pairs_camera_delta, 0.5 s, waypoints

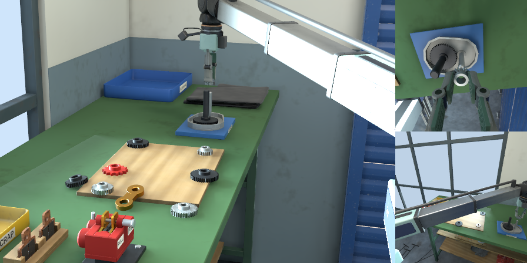R 38 -173 1829, -2 96 29, 31 -27 91, 23. Base. Camera 1350, 2 -96 -29

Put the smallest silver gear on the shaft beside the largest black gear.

position x=+0 y=+56 z=+19 rotation rx=+0.4 ry=+0.1 rz=-0.3 grip=-9 | base forward=+0 left=+0 turn_left=+0.0
